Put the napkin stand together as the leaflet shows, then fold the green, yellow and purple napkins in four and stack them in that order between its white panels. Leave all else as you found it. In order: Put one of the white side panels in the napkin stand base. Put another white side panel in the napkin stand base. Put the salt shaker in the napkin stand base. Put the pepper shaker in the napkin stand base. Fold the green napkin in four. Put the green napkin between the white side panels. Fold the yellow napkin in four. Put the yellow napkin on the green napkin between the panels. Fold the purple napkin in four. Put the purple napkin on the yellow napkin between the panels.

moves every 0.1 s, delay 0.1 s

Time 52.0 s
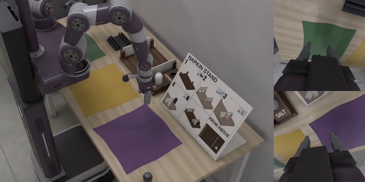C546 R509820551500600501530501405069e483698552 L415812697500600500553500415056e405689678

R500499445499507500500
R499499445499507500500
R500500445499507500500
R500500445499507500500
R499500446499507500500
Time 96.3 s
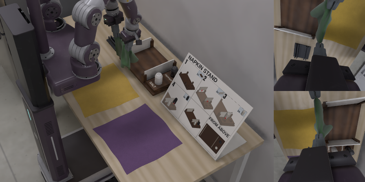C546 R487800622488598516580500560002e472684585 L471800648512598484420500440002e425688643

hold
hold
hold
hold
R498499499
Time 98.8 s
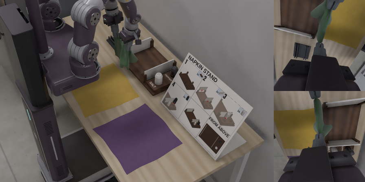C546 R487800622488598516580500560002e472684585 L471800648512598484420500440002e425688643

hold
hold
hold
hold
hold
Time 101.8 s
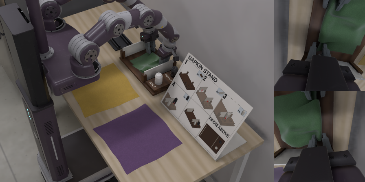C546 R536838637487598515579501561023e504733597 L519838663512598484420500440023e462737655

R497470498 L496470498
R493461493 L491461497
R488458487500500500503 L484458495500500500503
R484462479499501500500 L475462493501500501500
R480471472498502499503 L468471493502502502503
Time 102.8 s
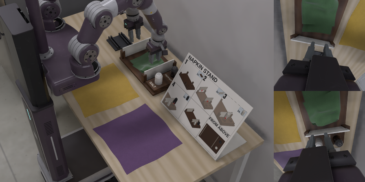C546 R520813610495600508584500554037e491698584 L492814658506600493416501446037e446704648

R478498459493505496500 L461498494505505505500
R483498469494504497500 L470498496504504504500
R489498480 L481499498503502503500
R495499490498501500500 L490500499
R498500497
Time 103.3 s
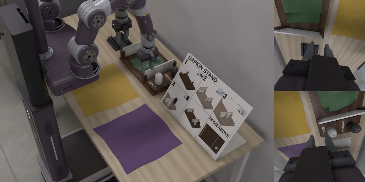C546 R512813596500600501587499549037e487693579 L479813656500600500413500451037e440699645

hold
hold
hold
hold
B497500500
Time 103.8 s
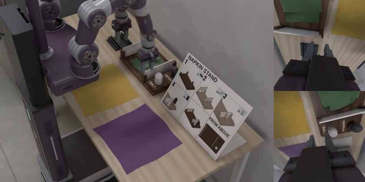C546 R512813596500600500587500549037e487693580 L479813656500600500413500451037e440699645

B489500500
B476499500
B464498500
B454498500
B445498500
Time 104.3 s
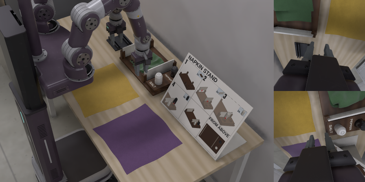C546 R503813590500600500587500549037e479692574 L469813650500600500413500451037e432698639

B439498500
B437498500
B436497500
B437497500
B442498500
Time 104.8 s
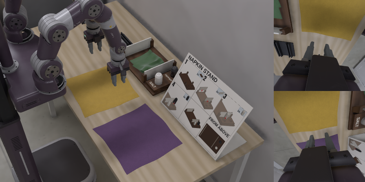C546 R472813569500600500587500549037e447693552 L439813629500600500413500451037e400699618

B450498500
B459498500
B470499500
B483500500
hold
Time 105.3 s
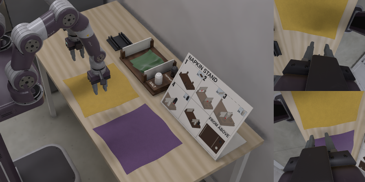C546 R455812557500600501587499549037e431693541 L422813617500600500413500451037e384699607

hold
hold
hold
hold
R501505500 L500505500
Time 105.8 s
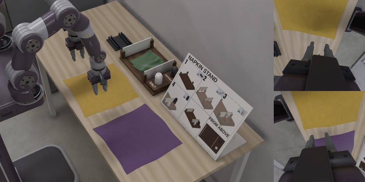C546 R456813558500600500587500549037e431693541 L423813618500600500413500451037e384699607

R506514502 L505514503501500500500
R513525505499500499500 L511525507
R518534507498500499500 L515534509502500501500
R519539507498500498500 L516539509
R518539506498500498500 L515540508502500500500
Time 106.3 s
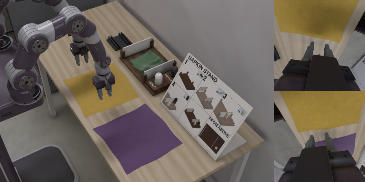C546 R463825561500600498587501549037e438702545 L428826621498600502413499451037e391708609

R512536504 L511537506
R507531503 L507531504502500499500
R503522501 L502522502
R500513500 L500513500
R499505500500500499500 L499505500
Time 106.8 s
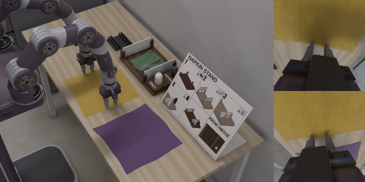C546 R468843562501600497587501549037e445721550 L433843624498600504413500451037e399726611

hold
L499499500
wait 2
R499500499 L499500500
R499501499 L499502500
R499502500 L499503500
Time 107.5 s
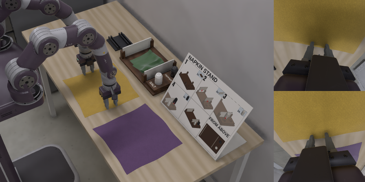C546 R468843562502600496587500549037e445721550 L433843624498600504413501451037e399726611

R500502500 L499502500
R499502500 L499502500
R499502499 L499502499
R499502499 L499502499
R499503499500500500490 L499503500500500500490
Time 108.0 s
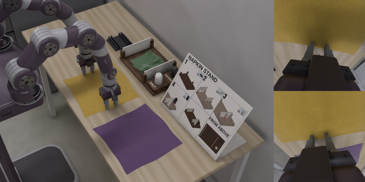C546 R468844562502600497587500549037e445722551 L433845624499600504413501451037e400727611

R498503500500500500490 L498502500500500500490
R498502500500500500490 L498502501500500500490
R498502501499500500490 L498502502500500501490
R498502501499500500491 L498502502500500501490
R498502501 L497502502500500500490
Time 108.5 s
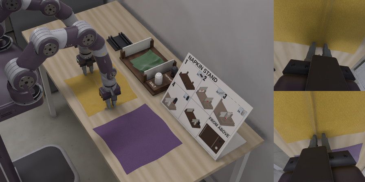C546 R468844563502600497587499549011e445723551 L433845624498600503413500451018e400727612

R498502501500500500495 L497502502500500500491
R497502501500500500495 L497502502500500501491
L497502502501500501491
R498502500
L497502501500500500495
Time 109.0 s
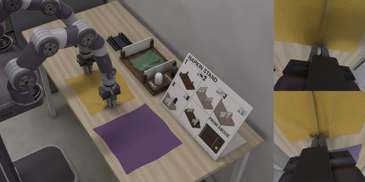C546 R468844563502600497587499549008e445723551 L432845625499600503413500451008e400727612

hold
hold
L498502500
hold
L498501500501500501521
L499499499
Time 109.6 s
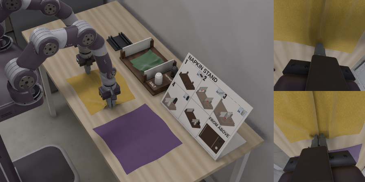C546 R468844564502600497587499549008e445723551 L432845625499600503413501451000e400727612

L500497498500500501523
L502495497
L503496496
L502499497501500500500
L501502498
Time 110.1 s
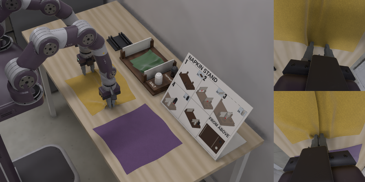C546 R468844564502600497587499549008e445722551 L433844624498600503413500451038e400726611

hold
hold
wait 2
L499500500
L499501500
L499502500
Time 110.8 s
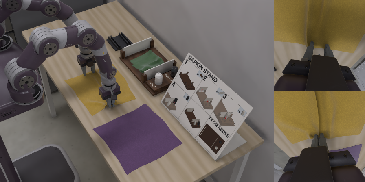C546 R468844564502600497587499549008e445722551 L433844623498600504413500451038e400727611

L499502500
L499503500
hold
hold
L499502500
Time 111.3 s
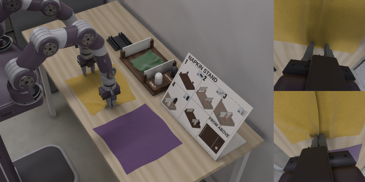C546 R467844564503600497587499549008e445723551 L433845623498600504413500451038e400728611

L499502500500500501490
hold
L498502501500500501490
L497502501500500500490
L496503501500500500490
L496503501500500501491
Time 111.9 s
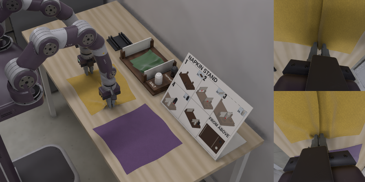C546 R467844563502600497587499549008e445723551 L433845624498600504413501451014e400728611

L497502501500500501493
L497502502
L497503502500500501495
hold
hold
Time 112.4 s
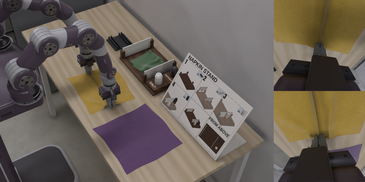C546 R467844564502600497587499549008e445723551 L433845624498600504413500451002e400728612

hold
R498495498 L496495498500499500500
R498485497499499500500 L494486496500498500500
R498471494500497500495 L492471491501497500500
R497460492500496500500 L490459486500496501500
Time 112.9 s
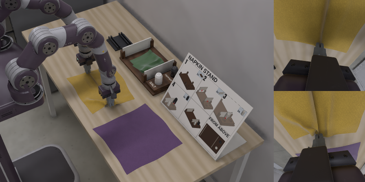C546 R467838562502600497586500551001e443716550 L431839623498600504414501449002e398721610

R497457491500494500500 L487456481500494501500
R499460492500492500500 L484460478500492501500
R500468493499489501500 L481469473499489501500
R501475494499486501500 L479475469499486501500
R502479495500484500500 L478479467499485501500
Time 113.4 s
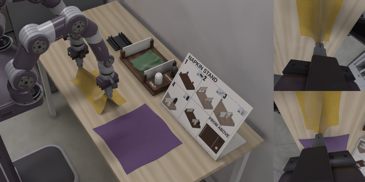C546 R467821559503600497578500563001e439702544 L424821611498600504422501437002e390706603

R501480494500484500500 L477480466499484501500
R501480494500485500500 L477480465500484501500
R501480494500485500500 L477481465500484501500
R502481495500484500500 L477481465499484501500
R502482495500485501500 L478482467499485501500
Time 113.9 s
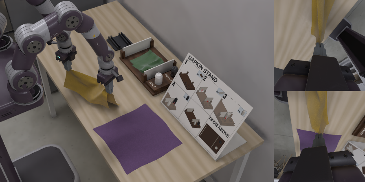C546 R468809555504600499553499585001e434692539 L411809591496600503446501416002e377692591

R502487497499488500500 L482487474499488500500
R501493500499491500500 L487493482499490500500
R502505506500495500500 L494504495499494501500
R505516511500498500500 L501515507
R508525518 L507525518499499500500
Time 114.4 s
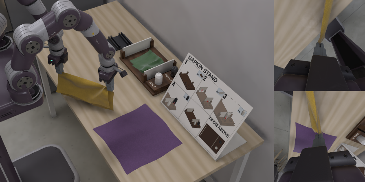C546 R470809557504600498541500591001e435693540 L406809585495600502459500409002e375691588

R510529524 L510530524
R511531528 L511531528
R511530529 L511530529
R511530530 L511530530
R511529530 L512530530
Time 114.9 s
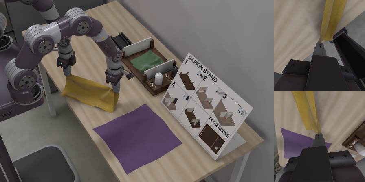C546 R476825571503600498541501591001e443710551 L412826600495600501459499409002e388704597

R512529530 L512530530
R512528530 L512528530
R513525531 L513524530
R512520531 L513520530
R512515529 L512516530
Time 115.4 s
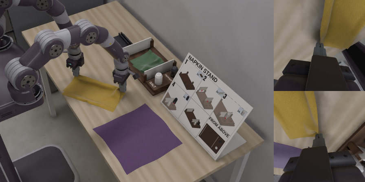C546 R483839586503600498541501591001e446726559 L419839614495600501459499409002e394717606

R511511527 L511511527
R508507521 L508507520
R505505514501500499522 L505504513501500500521
R503501508 L503501508
R501498503 L501498504
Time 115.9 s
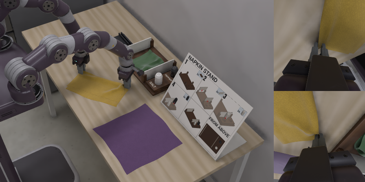C546 R488844597504600498541500591018e446740564 L424844625495600501459499409023e397724614

R500495501 L500495501
R499491500 L500492500
R497482499501503500500 L501483499500503499500
R494474497501506500500 L503474499499506499500
R487470492501513501500 L508471497499513500500
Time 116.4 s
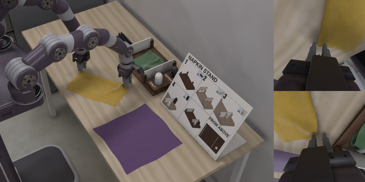C546 R487837598504600499545499589023e445734563 L425837626496600501456500410023e395719614

R480472488501520501500 L512473496498520500500
R476475485501525501500 L515476495497525499500
R473478484502528502500 L516479494497527499500
R472480483502529502500 L517480494497528499500
R472481483502529502500 L518481494497529499503e501495496
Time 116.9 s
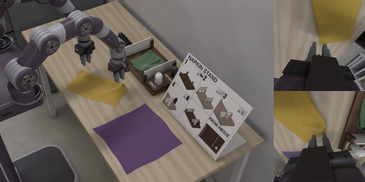C546 R475824590503600502580497560023e439714559 L433825624497600499420497439023e395711611

R471483485502529502500 L518483492497528498500e502499495
R470486487502529502506 L519486491497528498504e503501495
R469490490502529502500 L519490488497528499500
R469493492502528502504 L520494486497529499504
R469495493502529502500 L521496485497529498500
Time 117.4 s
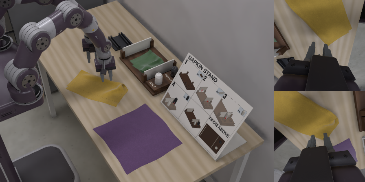C546 R461818585503600506599497516033e433703556 L443818619497600495401496484033e396711609

R469496493502529502504 L521496485497528498504
R470497493502527502500 L519496485497526498500
R471496494502525502500 L518497486497525498500
R478497496501519501500 L514497489498519499500
R486498498501512501500 L508498493499512499500
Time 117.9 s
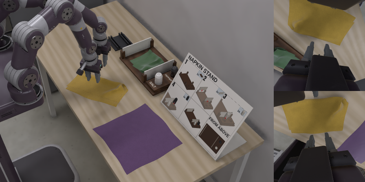C546 R445816582504600509594500467037e425697555 L453817611496600492406499533037e402716606

R493499499501506501500 L503499497
L501499499500501499500
hold
L499499500500500500500
hold
hold
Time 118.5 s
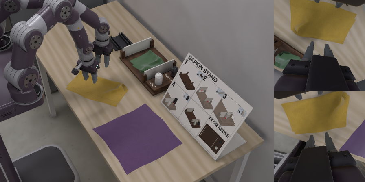C546 R443816581503600509592501460037e423695555 L455817610496600492408500540037e403717605

R498505499 L499505499499500500500
R497512499501501499500 L498512499498501501500
R496522499503502498500 L498523499497502501500
R496530499505503497500 L499531499495503501500
R496535498505503497500 L499535499495503502500
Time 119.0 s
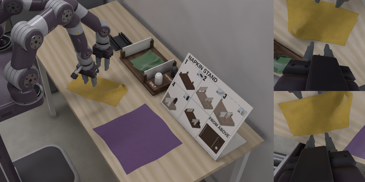C546 R442826581506599513590500457037e423704555 L455826609493599487410500543037e406725606

R495535497504503497500e493523493 L499534499496503501500e511530507
R495530498503502498500 L499531499497502500500
R497529497 L499526500498501500500
R498520498501501499500 L499518500
R499510500 L499510499
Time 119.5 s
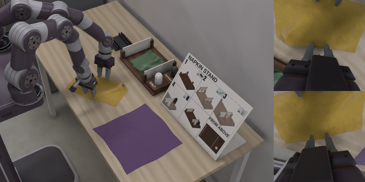C546 R440841581509598516589500455037e421717554 L455841609490598482411500546037e410737608

R499504500 L499504499
hold
hold
hold
R500500500 L499501500
R500501500 L499502499
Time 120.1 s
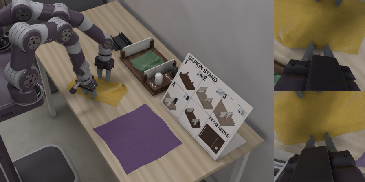C546 R440842581509598517589500454037e420720553 L455843609491598482411500546037e410740608

R499502500 L499503499
R499502500 L499503499
R499502500 L498502499
R499502500 L498502499
R500502500 L498503499
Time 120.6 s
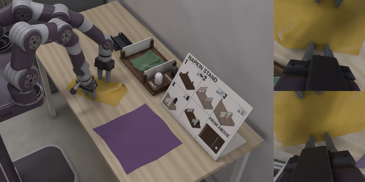C546 R440844581509598517589500454037e420722553 L455844609491598482411500546037e410741608

R500502499
hold
R500502500500500500490 L498502499499500501490
R500502499 L499502499499500501490
R501502499500500500490 L500503499500500500490
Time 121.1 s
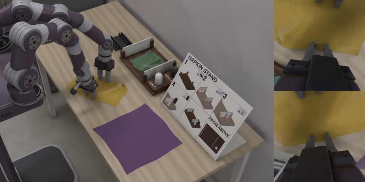C546 R441844581509598517589500454028e421722553 L455844609491598482411500546028e410741608

R501502499500500500490 L500503499500500500490
R501501498500500500490 L499502498500500500491
R501502498500500500491 L500502498
R501502499500500499493 L500502498500500500495
L500502499
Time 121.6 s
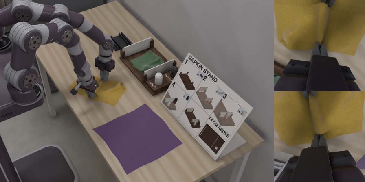C546 R441844581509598517589500454003e421722553 L455844608491598482411501546002e410742608

R500501499 L500502499
hold
R500502499500500500495 L500502499
hold
R500502499
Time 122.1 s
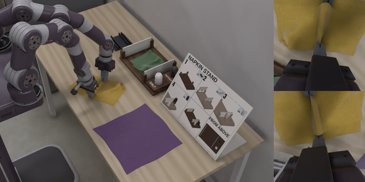C546 R442844581509598517589500454002e421722553 L456844608491598482411500546002e410742608

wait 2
R500494499500499500500 L499494499
R500485499500498500500 L499485500500499500500
R501470499500497500500 L498469500500497500500
R500458499500496500500 L495458500500495500500
R499454498500492500500 L491453499500492500500
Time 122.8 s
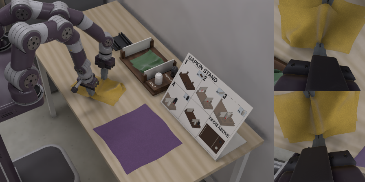C546 R442837580509598518590500456002e421716552 L456838608492598482410500544002e409735608

R499456496499488501500 L487454499500488501500
R499459494499484501500 L482457498500484501500
R498463493499480500500 L478461497499480501500
R497468493500478500500 L475466496499479501500
R496472493500478501500 L473471494500478501500
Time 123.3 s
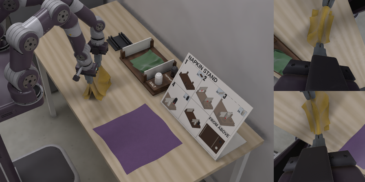C546 R442812578504598520599499484002e421691547 L447813608498598480401501516002e397707607

R495478494500478501500 L472477492500478501500
R494483495500477500500 L471481490500477501500
R493486496500477500500 L470484490500477501500
R493486496500477500500 L470486490499477501500
R493486496499478500500 L470487490499478501500
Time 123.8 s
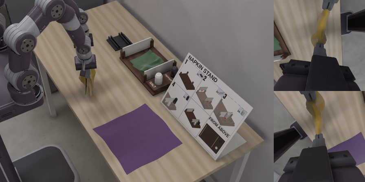C546 R439802575495598520597499526002e418684542 L432802603506598481403501474002e383692603

R494488496499480500500 L472487491500480501500
R495491497500485500500 L479490493500485501500
R497494498500490500500 L486494495500490501500
R499497499500495501500e498499500 L493497497500495501500e501492500
hold
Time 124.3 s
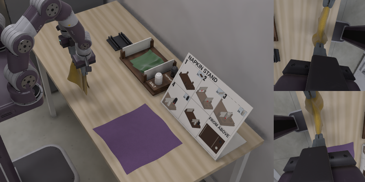C546 R437797574490598517586500552002e417682540 L421797600511598484415501448002e374685601

hold
hold
R498499499
hold
hold
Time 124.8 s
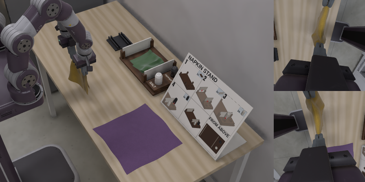C546 R437797574490598517585500552002e417682540 L421797600511598483415500448002e375685601

hold
hold
B502500500
B509500500
B519500500
